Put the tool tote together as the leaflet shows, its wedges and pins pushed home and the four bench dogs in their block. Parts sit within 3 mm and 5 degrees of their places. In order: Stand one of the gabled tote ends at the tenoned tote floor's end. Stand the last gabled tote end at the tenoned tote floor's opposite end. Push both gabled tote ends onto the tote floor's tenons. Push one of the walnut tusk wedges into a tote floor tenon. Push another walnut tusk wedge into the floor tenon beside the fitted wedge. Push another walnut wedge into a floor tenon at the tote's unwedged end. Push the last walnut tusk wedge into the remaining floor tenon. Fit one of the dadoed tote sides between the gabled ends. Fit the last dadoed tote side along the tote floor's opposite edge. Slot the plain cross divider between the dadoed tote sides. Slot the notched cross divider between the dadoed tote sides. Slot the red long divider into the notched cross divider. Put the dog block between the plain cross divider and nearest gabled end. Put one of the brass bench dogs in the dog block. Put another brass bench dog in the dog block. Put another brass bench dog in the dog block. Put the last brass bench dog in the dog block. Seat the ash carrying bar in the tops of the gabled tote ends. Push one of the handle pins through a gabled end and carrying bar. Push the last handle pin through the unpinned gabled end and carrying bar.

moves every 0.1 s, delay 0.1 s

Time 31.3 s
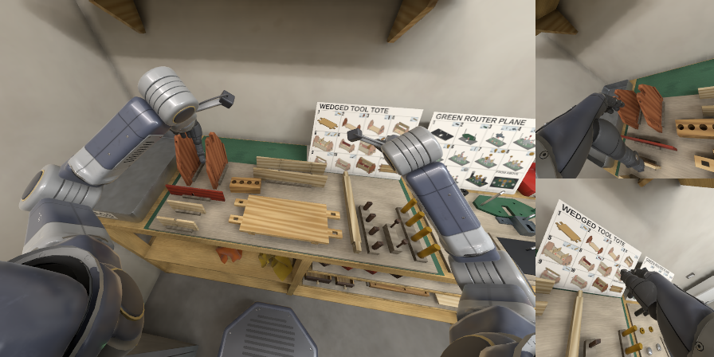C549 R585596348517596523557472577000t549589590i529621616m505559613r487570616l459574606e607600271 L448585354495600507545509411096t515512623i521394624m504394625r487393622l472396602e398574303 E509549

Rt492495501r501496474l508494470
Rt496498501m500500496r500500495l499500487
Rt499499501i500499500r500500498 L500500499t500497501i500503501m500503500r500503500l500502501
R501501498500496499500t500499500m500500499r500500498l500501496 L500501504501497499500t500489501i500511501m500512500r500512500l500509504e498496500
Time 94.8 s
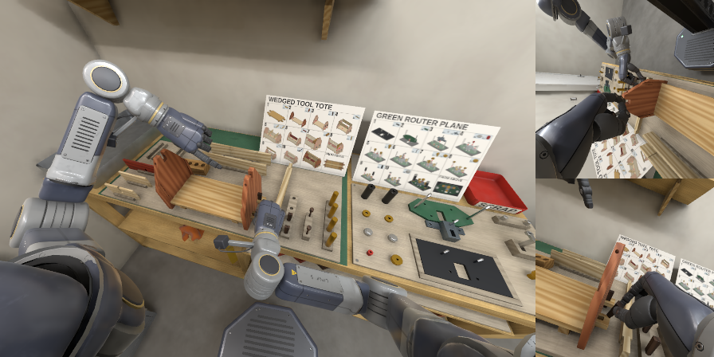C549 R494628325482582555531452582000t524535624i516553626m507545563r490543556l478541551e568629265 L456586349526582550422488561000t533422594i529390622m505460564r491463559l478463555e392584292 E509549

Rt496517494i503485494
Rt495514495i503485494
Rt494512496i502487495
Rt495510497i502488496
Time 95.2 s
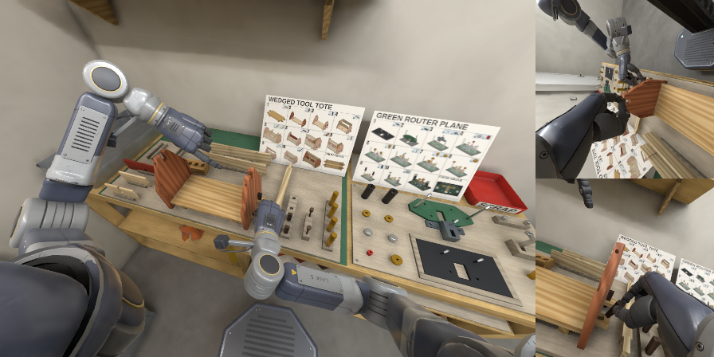C549 R494628325482582555531452582000t523537624i517555626m507545563r490543556l478541551e568629265 L456586349526582550422488561000t533422594i529390622m505460564r491463559l478463555e392584292 E509549

Rt496509497i502489496
Rt497508497
Ri501490496
Ri501491497
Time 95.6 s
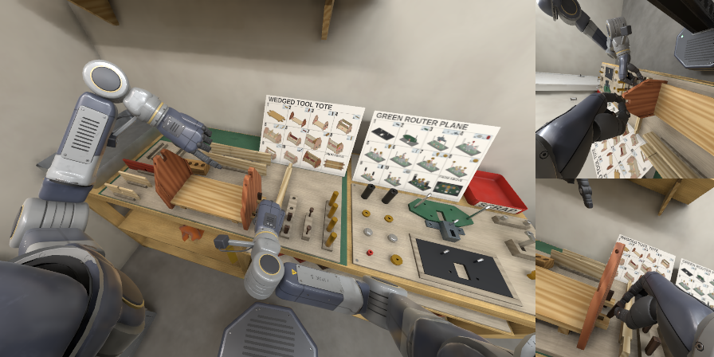C549 R494628325482582555531452582000t519535624i517555626m507545563r490543556l478541551e568629265 L456586349526582550422488561000t533422594i529390622m505460564r491463559l478463555e392584292 E509549

Rt499508497
Rt499508498
R500499499500500499500i501491497m500500501l500500501
R495500500500499496500r500500501
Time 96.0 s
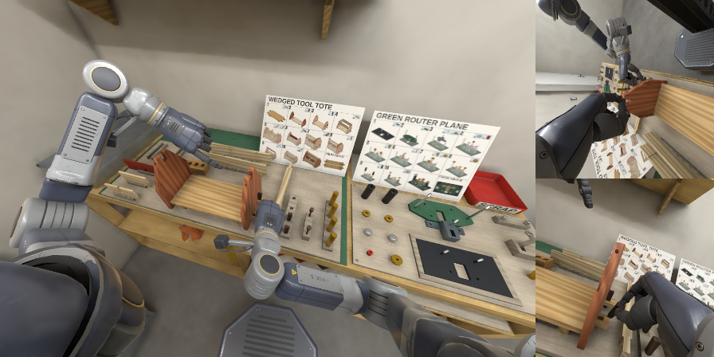C549 R494628325482582555531452582000t518535624i516555626m507545563r490543556l478541551e568629265 L456586349526582550422488561000t533422594i529390622m505460564r491463559l478463555e392584292 E509549

R490501501501498493500t499508498i501492497
R488501502501497491500
R489501502501497491500
R492502501500498495500
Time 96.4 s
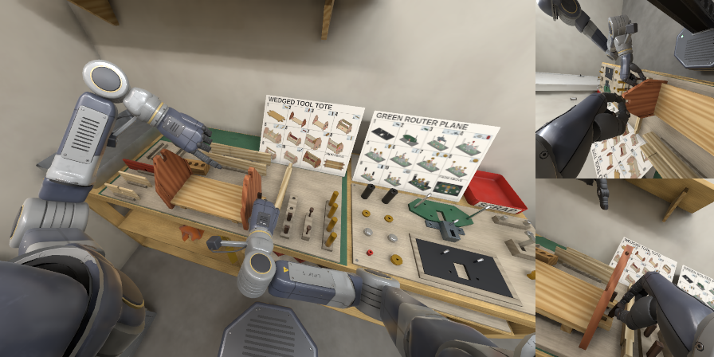C549 R491629326488583555524449582000t517535625i516555626m507545563r490543557l478541552e564627270 L455586349526582550421488561000t533422594i529390622m505460564r491463559l478463555e392584292 E509549

R496504500
R499504499
R500504498
R500503497
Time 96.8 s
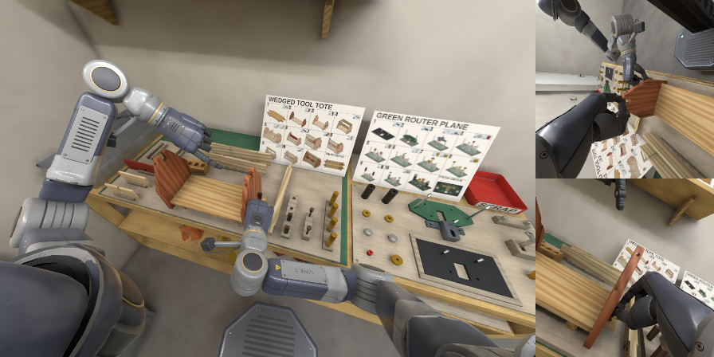C549 R488630327491583555520448583000t517535625i516555626m507545564r490543557l478541552e562627272 L456586349526582550421488561000t533422594i529390622m505460564r491463559l478463555e392584292 E509549

R500503497
R500502496
R500500496499500500500t498508498m500500501
R502498501493500502500
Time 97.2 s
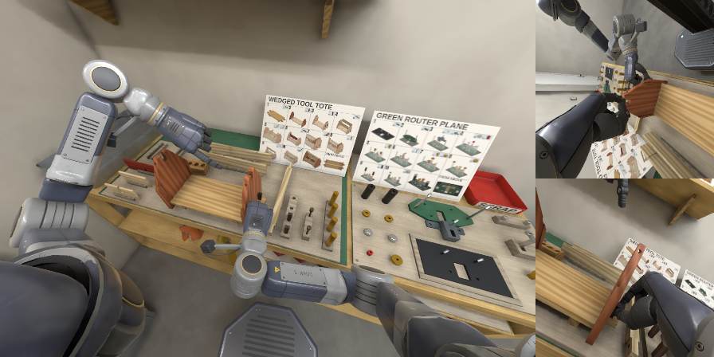C549 R488632326491583555520448583000t517535625i516555626m507545564r490543557l478541552e562627271 L456586349526582550422488561000t533422594i529390622m505460564r491463559l478463555e392584292 E509549

R504497508486499504500e500495508
R504497510483499505500e500493511
R505499511483499505500e499493511
R504500511483499505500
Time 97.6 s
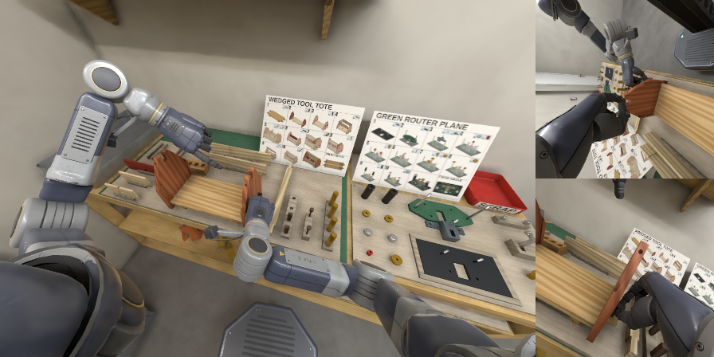C549 R489631328486591539522464591000t515534625i516555626m507545564r490543557l478541552e562626274 L456586350526582550421488561000t533422594i529390622m505460564r491463559l478463555e392584292 E509549

R504500510484499505500
R503503506489500504500
R502506503494500502500
R501504501t502508498i501493498
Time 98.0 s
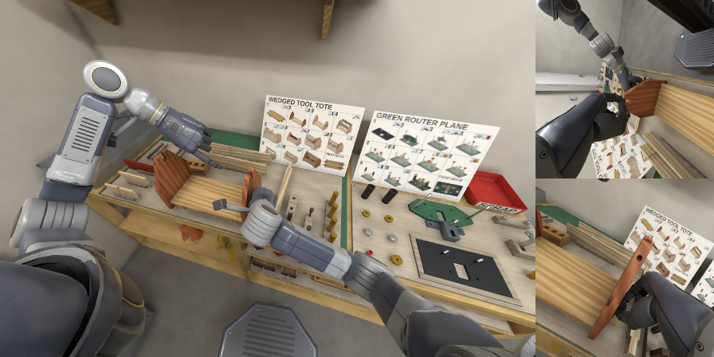C549 R490632331480596518523487596000t514534625i516555626m507545564r490543557l478541552e561623277 L456586349526582550421488561000t533422594i529390622m505460564r491463559l478463555e392584292 E509549

hold
R501500499
hold
R501500499t502511497i501491497
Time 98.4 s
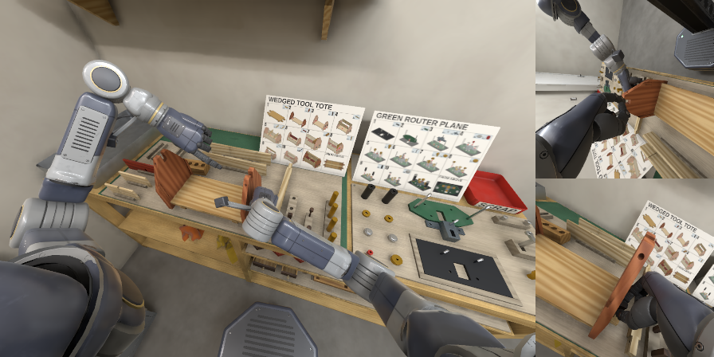C549 R490633332479596516522489597000t514534625i516555626m507545564r490543557l478541552e561623277 L456586349526582550422488561000t533422594i529390622m505460564r491463559l478463555e392584292 E509549

R501496499t503516495i503486495
R502493498501501500500t503517494i503484494m500500499
R504494494507503498500t503518494i503483494r500500499
R506496490513505496500
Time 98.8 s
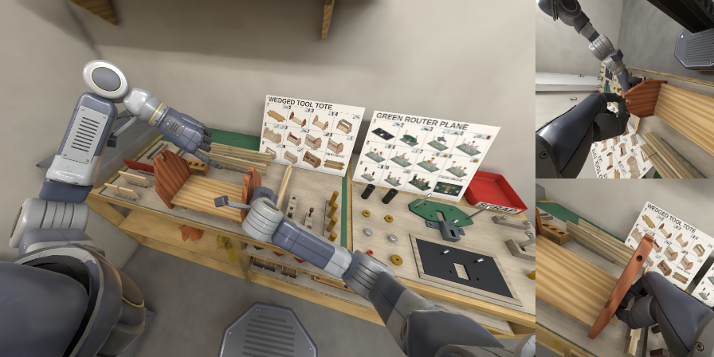C549 R490632332479596517523488597000t515535625i517555626m507545564r490543557l478541552e561623277 L456586349526582550422488561000t533422594i529390622m505460564r491463559l478463555e392584291 E509549

R507497488516506496500t503517494i502483493m500500499l500500499
R507498488516506496500
R506499488515506496500e502505491
R506499489514506496500e502503494
